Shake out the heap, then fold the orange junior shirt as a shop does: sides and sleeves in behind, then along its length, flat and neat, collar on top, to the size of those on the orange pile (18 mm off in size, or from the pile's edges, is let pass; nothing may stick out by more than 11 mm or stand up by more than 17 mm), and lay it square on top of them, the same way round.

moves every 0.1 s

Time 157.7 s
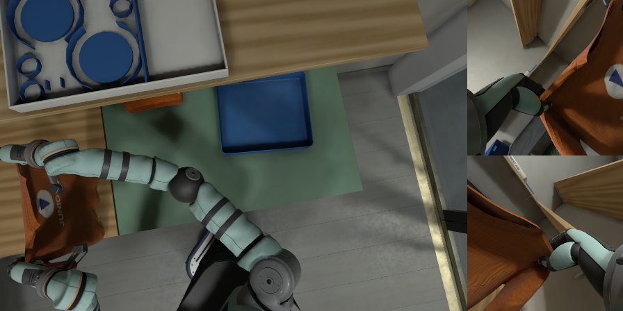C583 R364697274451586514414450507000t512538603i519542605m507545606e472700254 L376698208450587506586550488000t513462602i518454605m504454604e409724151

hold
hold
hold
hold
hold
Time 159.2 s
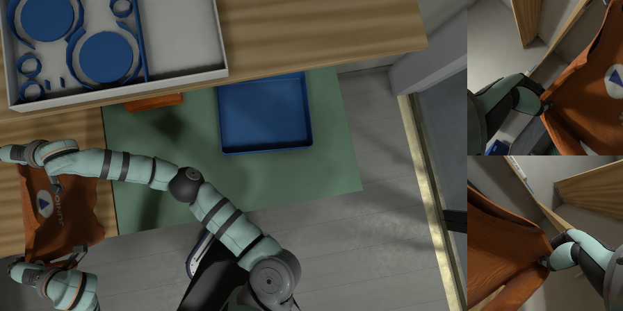C583 R364697274451586514414450507000t512538603i519542605m507545606e472700254 L376698208450587506586550488000t513462602i518454605m504454604e409724151

hold
hold
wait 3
R496501499500500499500 L496501496
R490504499500499498500 L490504495500500499500
R488507498500499498500 L488507494500500498500
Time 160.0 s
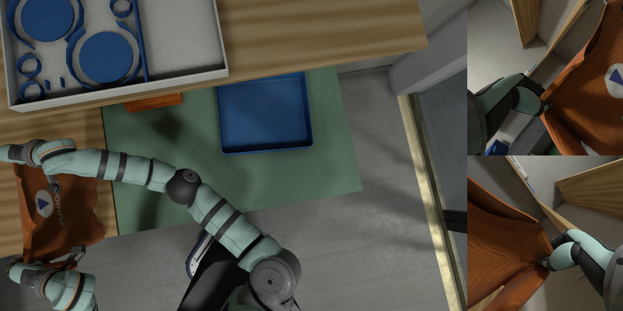C583 R362699274452587514413451507000t512538603i519542605m507545606e470698252 L374699207451587506586549488000t513462602i518454605m504454604e407724149

R491510499500499497500 L491510495500500497500e491500489
R503513502501499498500 L502513498
R516515504502498499500 L515515502500500499500
R525517506502498499500 L525517506500500499500
R529518507502498499500 L529517507500500499500
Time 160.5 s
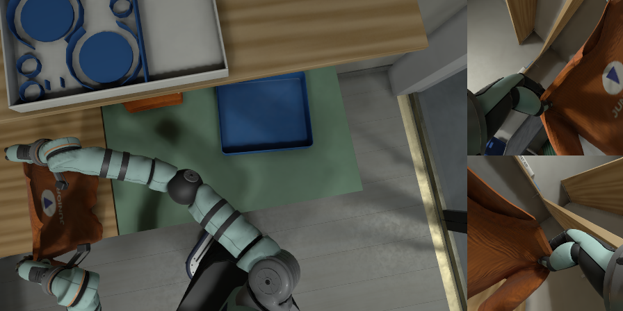C583 R365707276455588514411454503000t512538603i519542605m507545606e473703254 L377708208454589507588546488000t513462602i519454605m504455604e410729148

R528518506501497499500 L527518506499500499500
R524519504500496498500 L523519504499500498500
R522519503500496498500 L520519502
R521519503500496499500 L520519502500500499500
R521520503500495499500 L521520502500500498500
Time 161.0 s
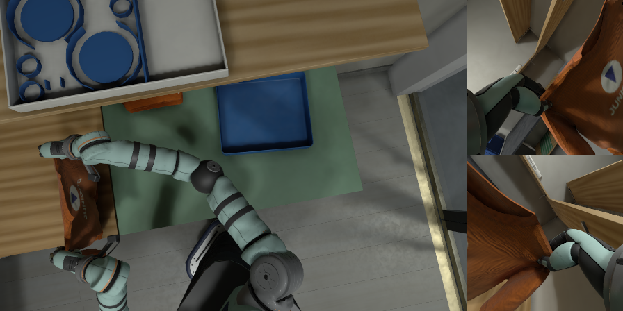C583 R378719279456589512410456497000t512538603i519542605m507545606e485715260 L390719211456590506589544488000t512461602i519454605m504454604e420738149

R522520503500495498500 L521520503e508509497
R522520504500495498500 L521519503500500499500e503506496
R522520504500495499500 L520520502500500498500e504506497
R521520504499494499500 L520520502e504505497
R520521503499492498500 L519520503e505505498
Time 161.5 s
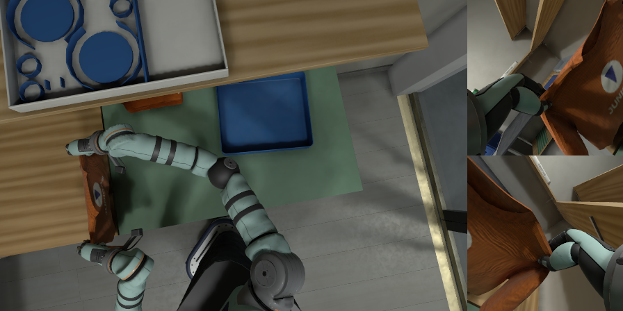C583 R389731281457590507410458488000t512538603i519542605m507545606e495723263 L402731213458591506590542488000t512461602i519454605m504454604e424742148

R521521504499491498500 L519521503500500498500e508506498
R521520504499491498500 L519521502e510507499
R520520503499492498500 L520520502500500498500e509507499
R520521503499492498500 L520520502e509506499
R520521504499491498500 L519521502e509505499
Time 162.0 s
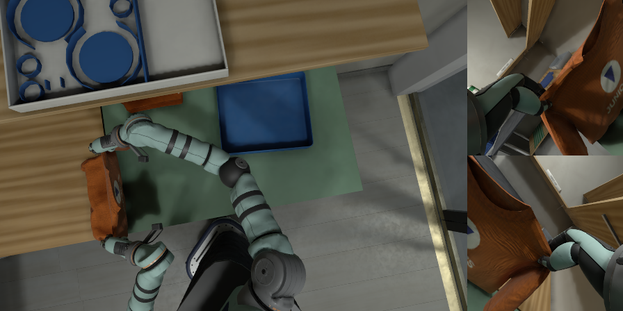C583 R400743283460592499412461475000t512538603i519542605m507545606e503728263 L412744215461592505591540488000t512461602i519454605m504454604e430746147

R519521504499491498500 L518520502500500498500e508504499
R517519503500493499500 L516519502e505503500
R515515502500494499500 L514516501e503501501
R512512502499495499500 L511512500500500499500
R508507501500496499500 L507507500
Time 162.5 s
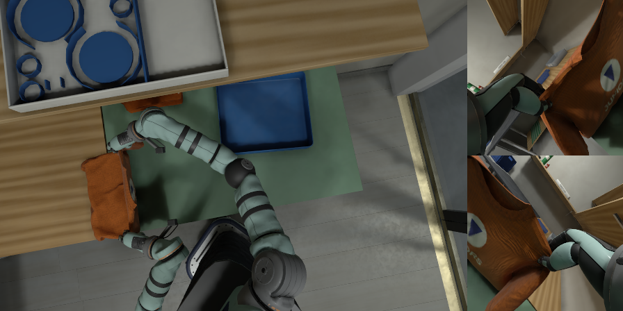C583 R408753285462592493414462465000t512538603i519542605m507545606e506730263 L420753217462592505592538488000t512461602i519454605m504454604e433748146

R505503499 L503503499
hold
hold
hold
R500498499 L501498498
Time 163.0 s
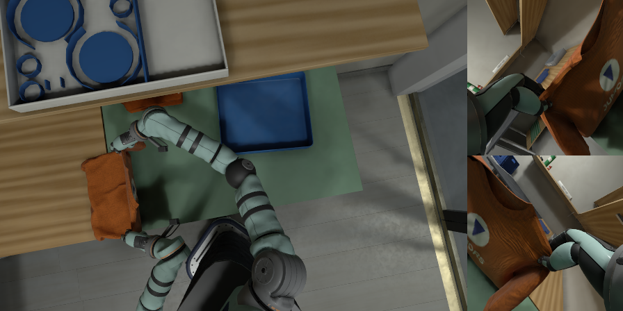C583 R410755286463593492415463462000t512538603i519542605m507546606e506731263 L422755217463593505592538488000t512461602i519454605m504454604e434748146

hold
hold
hold
hold
hold
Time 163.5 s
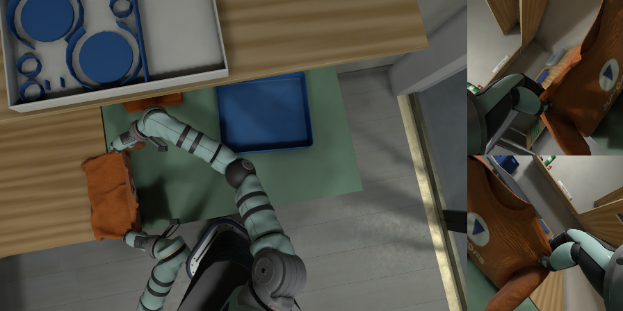C583 R409755286463593492415463463000t512538603i519542605m507546606e506731263 L422755217463593505592538488000t512461602i519454605m504454604e434748146

hold
hold
hold
B498498500
B490490500
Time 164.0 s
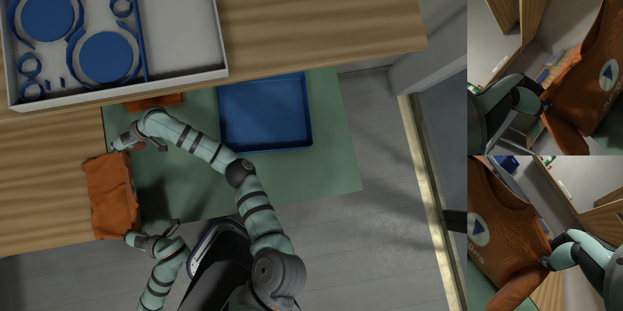C583 R410755286463593492415463463000t512538603i519542605m507546606e507731263 L422755217463593505592537488000t512461602i519454605m504454604e434748146

B480480500
B471470500
B465464500
B462462500
B464465500
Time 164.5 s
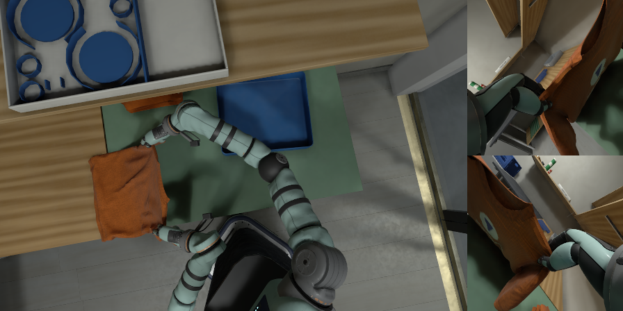C583 R437755291462592492415462463000t512538603i519542605m507546606e530731267 L449755222462592505592538488000t512461602i519454605m504454604e458749151

B471471500
L492500497500500499500 B480480499
B491490499
hold
hold
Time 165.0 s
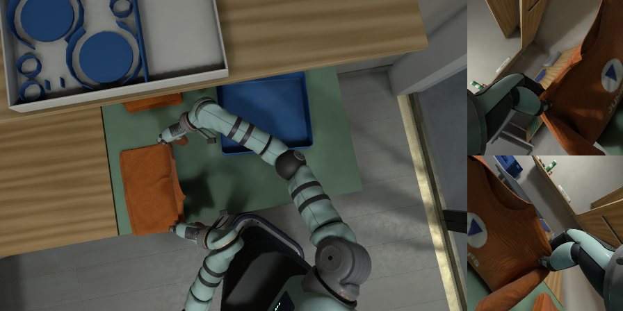C583 R445755292463593492415463463000t512538603i519542605m507546606e542730269 L458755224463593505592537488000t512461602i519454605m504454604e469748153

hold
L504498499
hold
hold
hold
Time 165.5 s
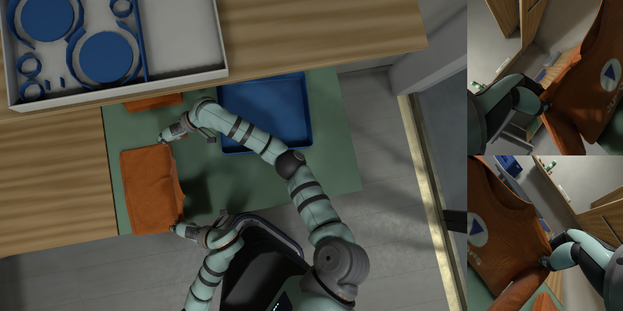C583 R446755293463592492415463463000t512538603i519542605m507546606e542731269 L458755224463593505592538487000t512461602i519454605m504454604e470748153

hold
hold
hold
hold
hold
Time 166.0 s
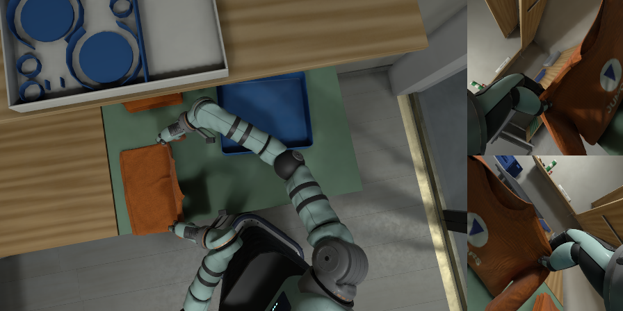C583 R446755292463593492415463463000t512538603i519542605m507546606e542731269 L458755224463593505592538488000t512461602i519454605m504454604e470748153

hold
hold
hold
hold
hold
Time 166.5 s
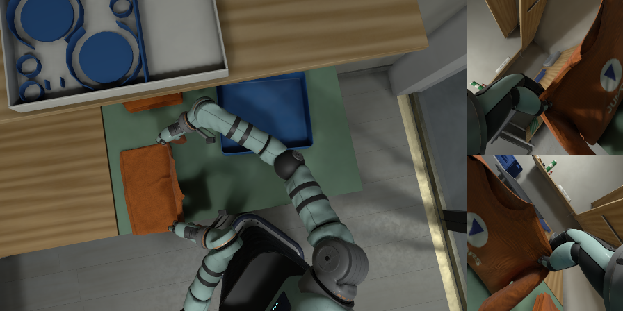C583 R445755292463593492415463463000t512538603i519542605m507546606e542731269 L458755224463593505592538488000t512461602i519454605m504454604e470748153

hold
hold
hold
hold
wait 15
R500497498 L500498498
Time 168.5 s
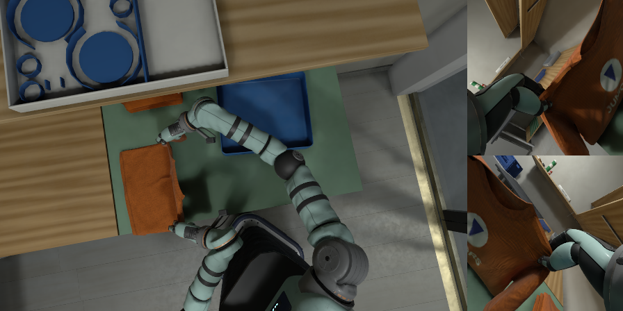C583 R446755292463593492415463463000t512538603i519542605m507546606e542731269 L458755224463593505592538488000t512461602i519454605m504454604e470748153

R497494498500501500500 L497494498
R493489497501503501500 L493490497
R488484496501505501500 L488485496
R484480496500506501500 L484480496500500501500
R480476495501507501500 L480475496
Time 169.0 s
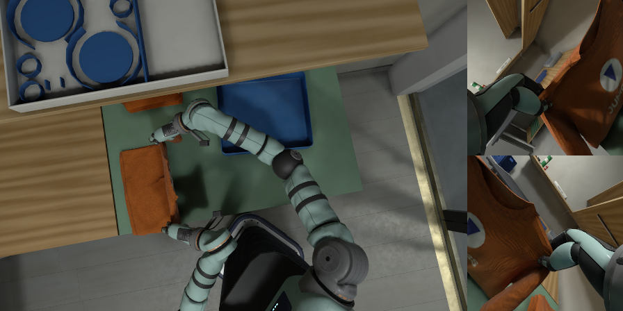C583 R440749292461592495413462469000t512538603i519542605m507545606e540729270 L453749223462593505592538487000t512461602i519454605m504454604e467747153

R478472495501509501500 L478472495500500502500
R477471495501509502500 L477471495
R477471495501509502500 L477472495501500502500
R478471495501509502500 L478472495
R477471494501509502500 L477471495e488489503
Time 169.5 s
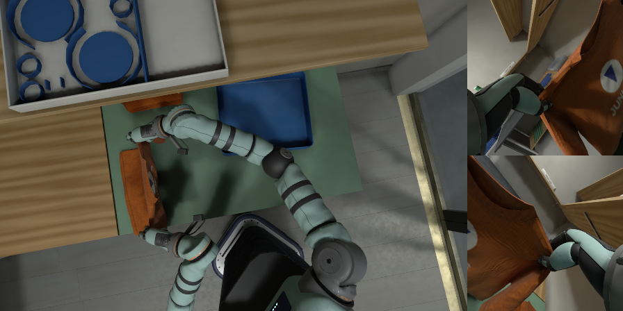C583 R427734290459591503410460483000t512538603i519542605m507545606e532722270 L439734222460592506591540487000t512461602i519454605m504454604e460741155

R477471494501509502500 L477472495500500502500e490490504
R478472495501508502500 L478472495500500503500e487488503
R477472496501508502500 L478472495501500503500
R477471495501508502500 L477471496501500503500
R477471495501508502500 L477471495
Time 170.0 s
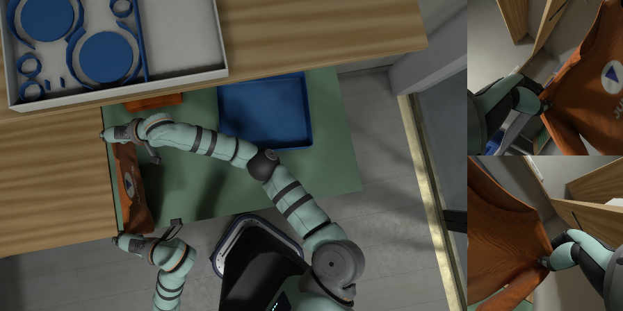C583 R414719289457590511410457497000t512538603i519543605m507545606e520713268 L426719221457590506589543488000t512461602i519454605m504454604e452734157

R478471495501508503500 L477471495500500502500
R479471495502507503500 L478471496500500503500
R479471495501506502500 L479472496501500503500e479476497
R481473496501504502500 L481474496501500502500e480477496
R484477496501503502500 L484477495500500502500e484480496
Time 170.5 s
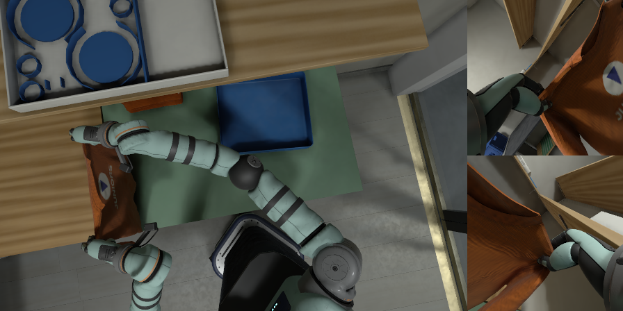C583 R402705287455588517412454506000t512538603i519542605m507545606e509700262 L415705219454589506588547488000t512461602i519454605m504454604e443723156

R489482497501503502500 L489482496500500502500
R493486497 L493487498
R498493498500501501500 L497493499
hold
hold
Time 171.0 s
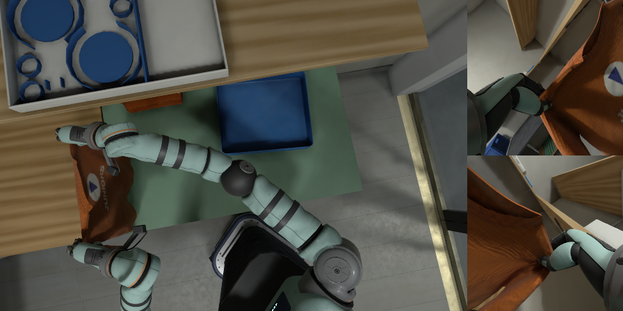C583 R397699286454587519413452509000t512538603i519542605m507546606e505695258 L409699219452588506587548488000t512461602i519454605m504454604e440718156

hold
hold
hold
B503503500
B512513500
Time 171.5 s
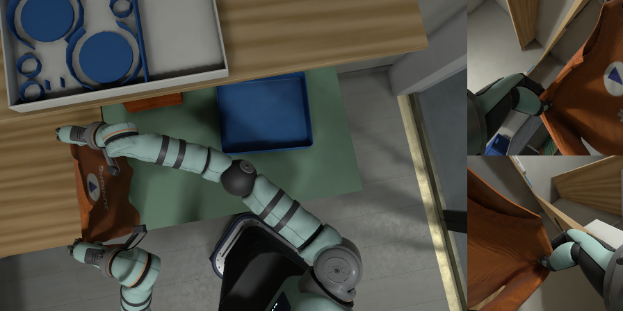C583 R397699286454587519413452509000t512538603i519542605m507546606e504695258 L409699219452588506587548488000t512461602i519454605m504454604e439718156

B523524500
B531532499
L489503495501500499500 B535536500
B534536500
B529530500
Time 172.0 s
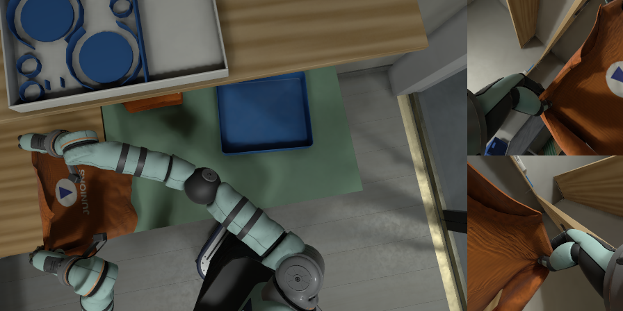C583 R375700282454587519413452509000t512538603i519542605m507546606e481694253 L387700214453588507587548488000t512461602i519454605m504454604e415718151

B519520500
B508508500
hold
hold
hold
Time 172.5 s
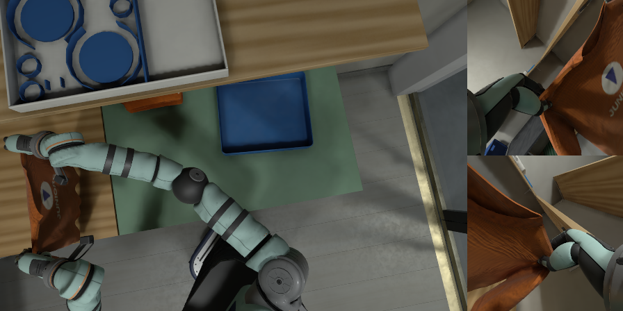C583 R368698281453586519413451509000t512538603i519542605m507546606e475696253 L381698213452587507586549488000t512461602i519454605m504454604e410719151

hold
hold
hold
hold
hold
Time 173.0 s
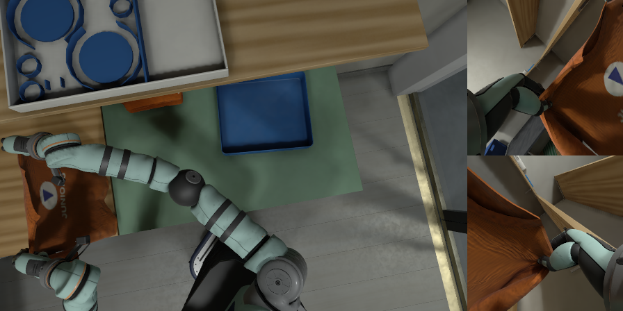C583 R365699280454587519413452509000t512538603i519542605m507546606e474695252 L378699212453588507587548488000t512461602i519454605m504454604e409718150

hold
L502498499
R500499498
hold
hold
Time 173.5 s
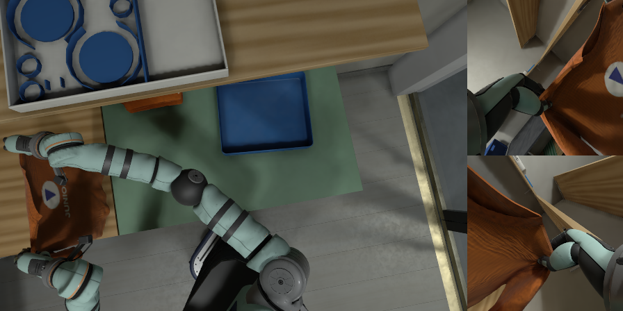C583 R366699281454587519413452509000t512538603i519542605m507546606e474695252 L379699213452588507587548488000t512461602i519454605m504454604e409718150

hold
hold
hold
hold
hold
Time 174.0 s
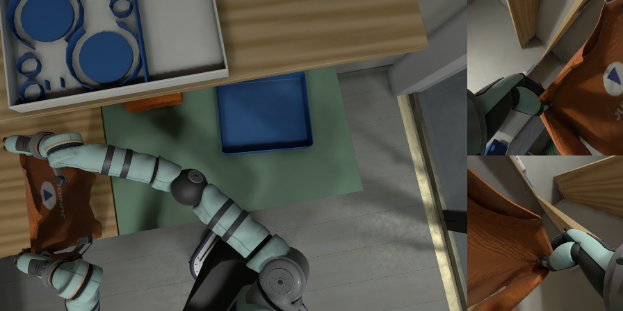C583 R367699281454587519413452509000t512538603i519542605m507546606e474695253 L379699213452588507587548488000t512461602i519454605m504454604e409718150

hold
hold
hold
hold
hold
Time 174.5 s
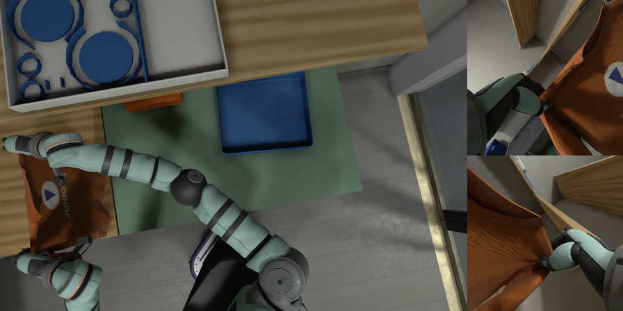C583 R366699281454587519413452509000t512538603i519542605m507546606e474695252 L379699213452588507587548488000t512461602i519454605m504454604e409718150

hold
hold
hold
hold
hold
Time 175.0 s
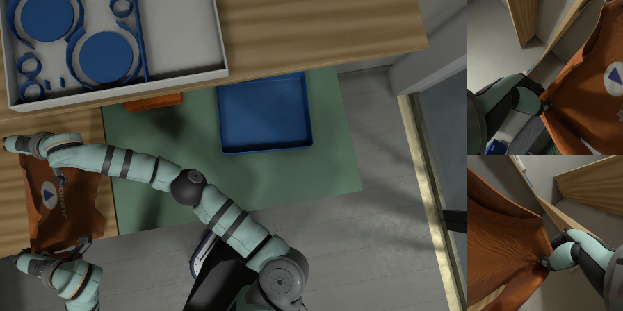C583 R366699281454587519413452509000t512538603i519542605m507546606e474695252 L379699213452588507587548488000t512461602i519454605m504454604e409718150

hold
hold
hold
hold
hold
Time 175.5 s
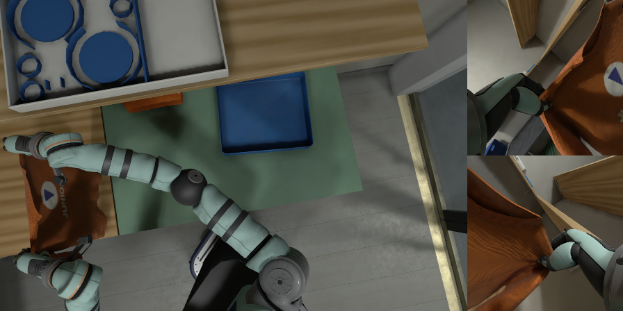C583 R366699281454587519413452509000t512538603i519542605m507546606e474695252 L379699213452588507587548488000t512461602i519454605m504454604e409718150

hold
hold
hold
hold
hold
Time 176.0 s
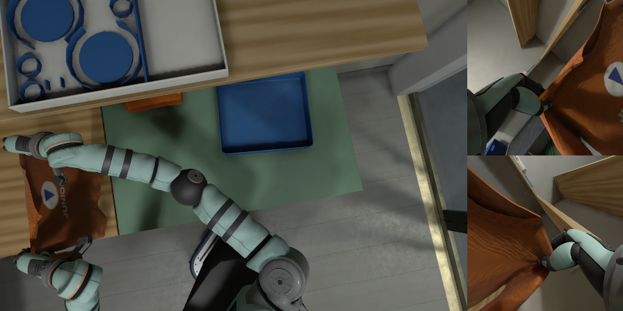C583 R366699281454587519413452509000t512538603i519542605m507546606e474695252 L379699213452588507587548488000t512461602i519454605m504454604e409718150

hold
hold
hold
hold
hold
hold
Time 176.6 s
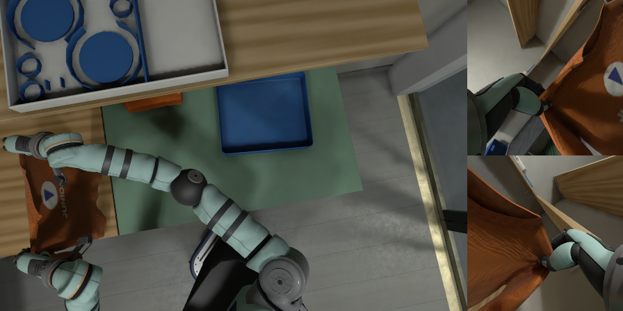C583 R366699281454587519413452509000t512538603i519542605m507546606e474695252 L379699213452588507587548488000t512461602i519454605m504454604e409718150

hold
hold
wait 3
R504502499 L503502499
R507507500 L506507499
R510512501 L509512500
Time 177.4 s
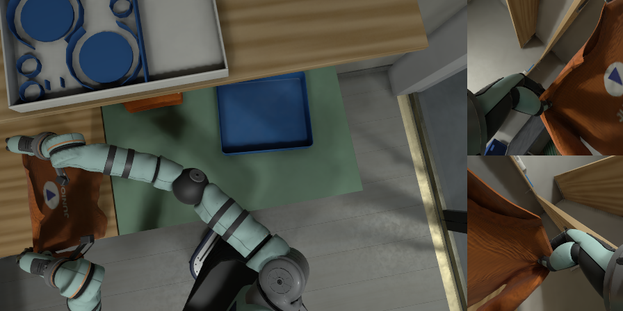C583 R368701281454587519413452509000t512538603i519542605m507546606e475697254 L380701213452588507587548488000t512461602i519454605m504454604e409720150

R512516501500499499500 L512515501500501499500
R514520502 L515519501
R517522503500498499500 L517522501500501499500
R519522503501498498500m497486492 L518522502e508513498
R520522503501497498500 L519521503500501499500e509512499
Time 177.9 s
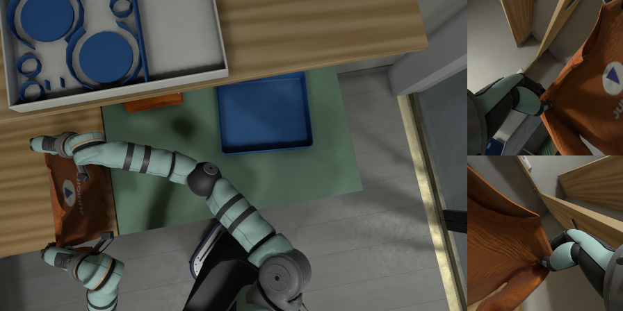C583 R375712282455588518412453507000t512538603i519542605m507546606e483708258 L388713214454588507587547487000t512461602i519454605m504454604e414728149

R521521503501497498500 L520521503e511513500
R521521503501497499500 L521520503500500498500e512513501
R521521503501497499500 L521520503499500498500
R520520504501497498500 L519521503499501499500
R519521504501495498500 L518521503500501499500
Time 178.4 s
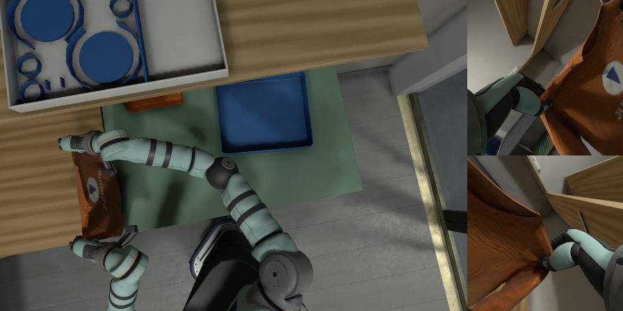C583 R386725285457588518410456501000t511538603i518542605m505546606e494718263 L399725217456589507588545485000t512461602i519454605m504454604e422736149

R517522504501493499500 L517522503500501498500
R516523504501490499500 L516523503500501498500
R516524504501488498500 L515524502500501498500e504506496
R515524504500488498500 L514524502500501498500
R514524504500487498500 L513524502500501498500
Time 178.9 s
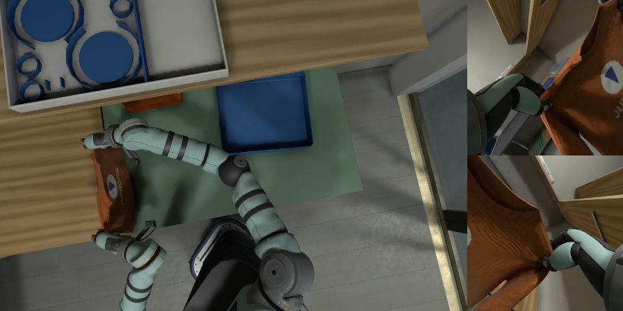C583 R395738287457589512410458485000t511538603i518542604m505546606e502723264 L407738219458591508589543484000t512461602i519454605m504454604e426741147

R513525504501487498500 L513524503500501498500
R513525504501488498500 L513525504499502498500
R513525505501489498500 L513525504499501497500
R513525505502489498500 L512524504500501497500e502501500
R512525505503490498500 L512524504500501497500e501500501
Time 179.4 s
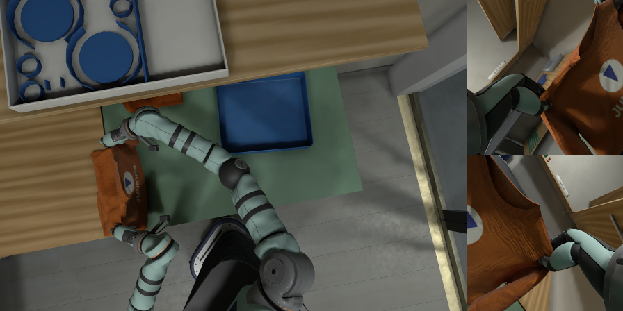C583 R403754291458591503415462462000t510538603i518542604m505546606e501725262 L415754223462592507590539481000t512461602i519454605m504454604e429743146

R511524504503492499500 L511524504500500497500e503501502
R511521504502493499500 L510522503
R509519503502494498500 L509519503500500498500
R507514502502496498500 L507514502
R505508501502497499500 L504509500e497496502
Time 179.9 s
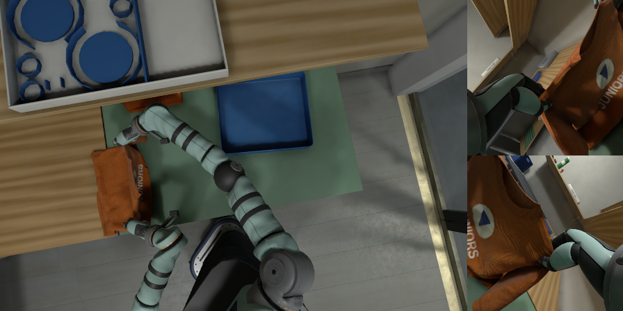C583 R408767293460592501420466451000t510538603i518541604m505546606e498725261 L420766225465594507592535481000t512461602i519454605m504454604e432745147

R503502499 L502503499500500499500
hold
hold
hold
hold
hold
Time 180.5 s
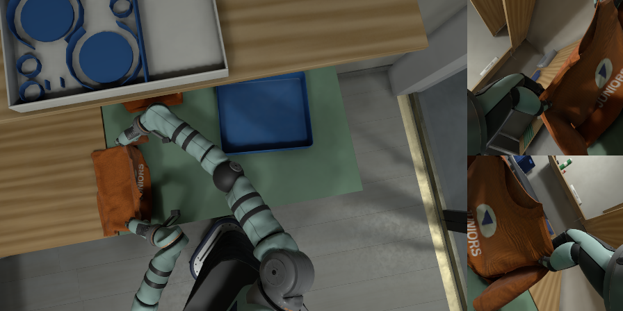C583 R408768294460592502421467449000t510538603i518541604m505546606e498725260 L420768225466594507592534481000t512461602i519454605m504454604e431744148

B499499500
B492492500
B481480501
B472470501
B466465501
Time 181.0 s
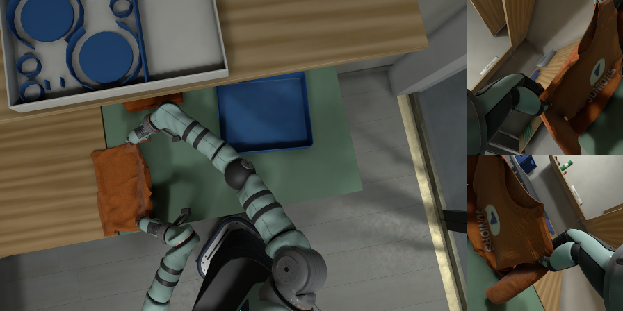C583 R420768296461592502420467449000t510538603i518541604m505546606e509725263 L432768227467594507592534482000t512461602i519454605m504454604e442744150

B465465500
B470469500
B479477501
B490489501
hold
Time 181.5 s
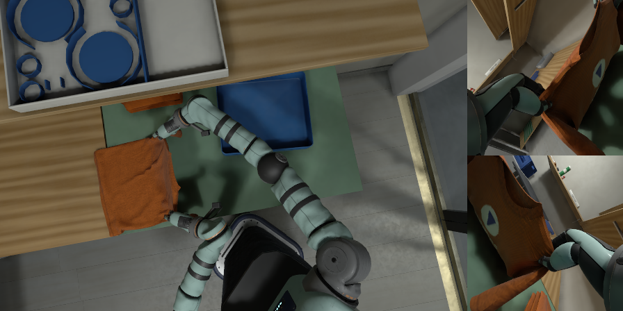C583 R439767299460592501421466449000t510538603i518541604m505546606e526725266 L451767231466594507592535482000t512461602i519454605m504454604e461744153

hold
hold
hold
hold
hold
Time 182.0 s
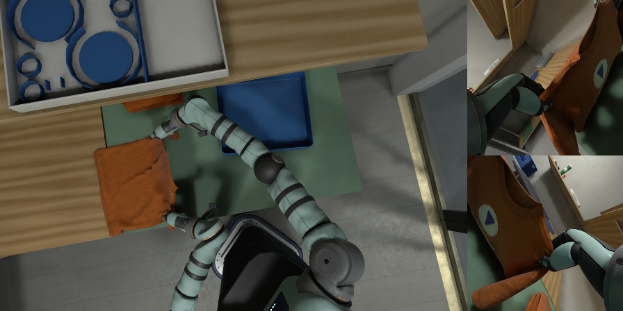C583 R438768299460592501421466449000t510538603i518541604m505546606e527725266 L450767231466594507592535482000t512461602i519454605m504454604e461744153

hold
hold
R498499498
R500498498
L502498499
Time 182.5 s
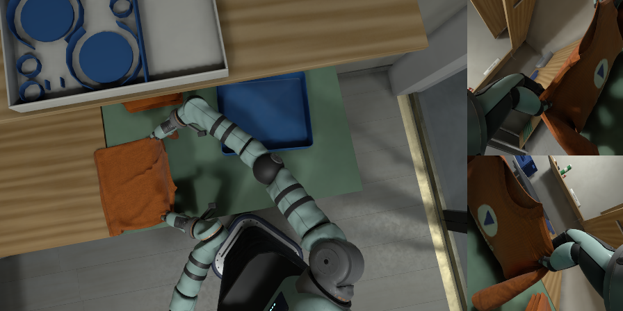C583 R437768299461592501421467449000t510538603i518541604m505546606e527725266 L449768231466594507592534482000t512461602i519454605m504454604e461744153

hold
hold
hold
hold
hold
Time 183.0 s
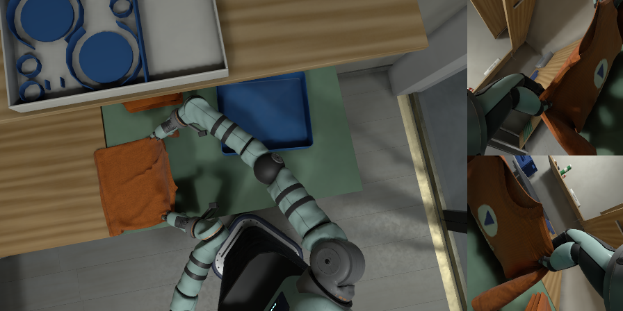C583 R437768299460592501421467449000t510538603i518541604m505546606e527725266 L450768231466594507592534482000t512461602i519454605m504454604e461744153

hold
hold
hold
hold
hold
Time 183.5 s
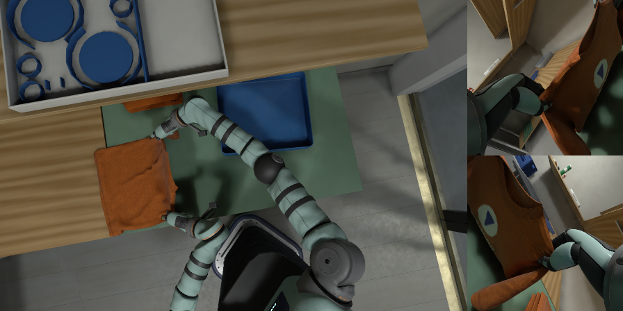C583 R437768299460592501421467449000t510538603i518541604m505546606e527725266 L450768231466594507592535482000t512461602i519454605m504454604e461744153

hold
hold
hold
hold
hold
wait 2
